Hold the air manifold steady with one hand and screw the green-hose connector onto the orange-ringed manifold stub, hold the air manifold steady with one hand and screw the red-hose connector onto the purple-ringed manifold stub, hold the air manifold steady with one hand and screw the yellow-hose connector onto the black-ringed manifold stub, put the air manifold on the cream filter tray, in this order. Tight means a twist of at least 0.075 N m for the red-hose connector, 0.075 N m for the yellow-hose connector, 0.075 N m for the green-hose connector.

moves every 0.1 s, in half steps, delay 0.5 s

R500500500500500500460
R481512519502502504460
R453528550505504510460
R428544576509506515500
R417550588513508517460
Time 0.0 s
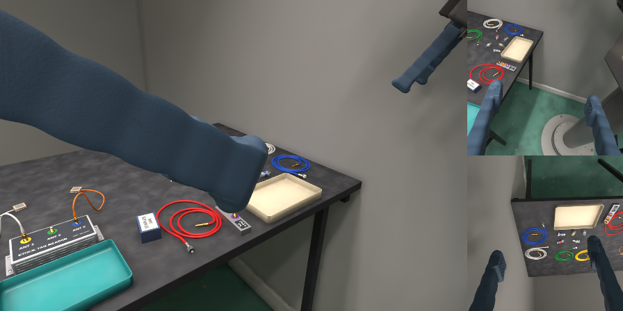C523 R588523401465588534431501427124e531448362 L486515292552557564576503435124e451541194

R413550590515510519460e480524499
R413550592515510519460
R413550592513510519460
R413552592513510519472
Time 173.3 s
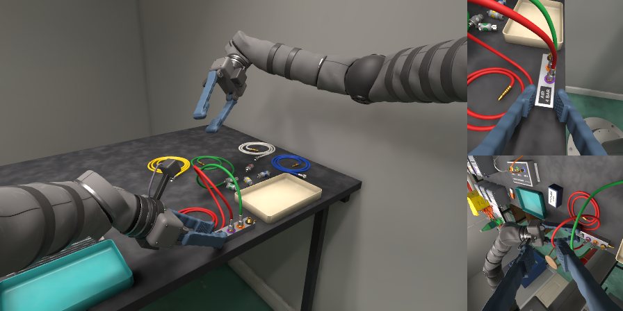C523 R481548407464554424553579530033e569524404 L490595369564559549561500420027e455521262

R494498506461524486500e505534486
R494500508463524486500
R489506513467526484500
R485514519471528482500
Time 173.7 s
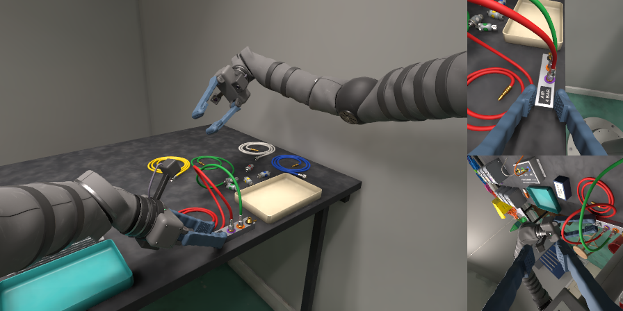C523 R481548408457538418562578503033e564534399 L490595369564559549561500420027e455521262

R479526527477532479500
R474534533481534475500
R470538536485536473500
R468540540487536471500
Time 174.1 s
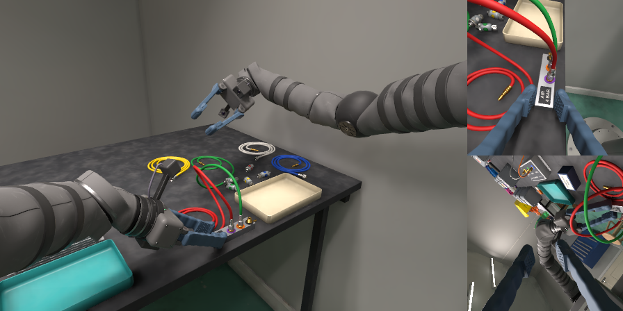C523 R480548409447523418567570477033e566540398 L490595369564559549561500420027e455521262

R468542540489536471500
R470542540489536471500
R472542541487536471500
R472542541487538471500
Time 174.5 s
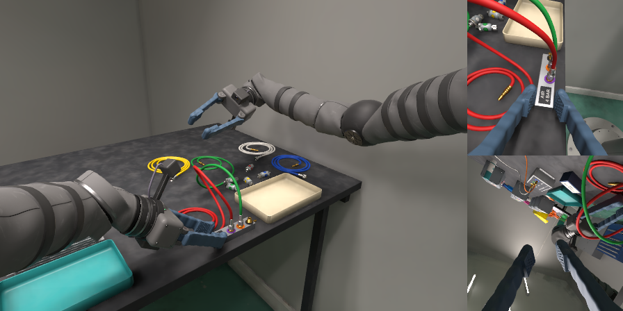C523 R476553414435522427570556455033e569543396 L490595369564559549561500420027e455521262

R470542542487538471500
R470542540489536471500
R470542540489536471500
R472542541487536471500
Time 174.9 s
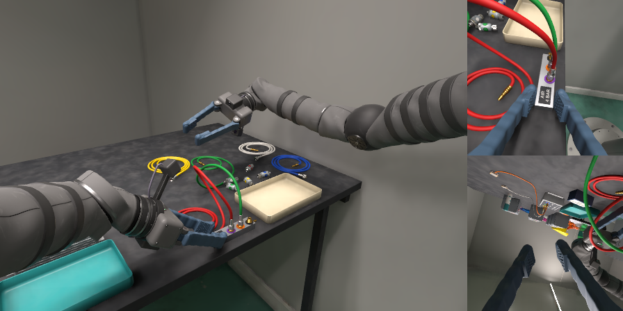C523 R470560421426529440567539437033e571545396 L490595369564559549561500420027e455521262

R472542541487538471500
R472542541487536471500
R472546537489534473500
R472550535491532476500
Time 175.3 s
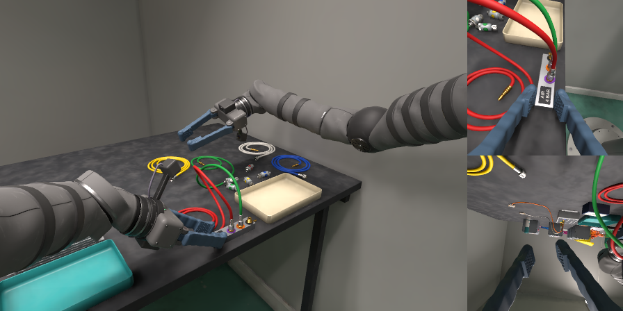C523 R465568428420539454557523421033e572546396 L490595369564559549561500420027e455521262

R475566525493526480500
R477572515497518486500
R486558505
hold
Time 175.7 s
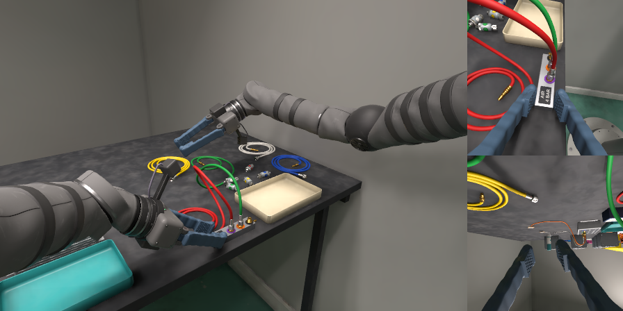C523 R460575435419549467542507409033e570545396 L490595369564559549561500420027e455521262

hold
R500502500500500500500
hold
hold
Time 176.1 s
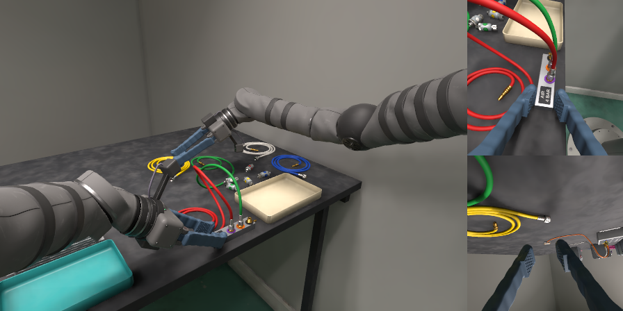C523 R456586438421556475531500405033e565545394 L490595369564559549561500420027e455521262

hold
R494514500500500498500
R488530499500498498500
R486538497
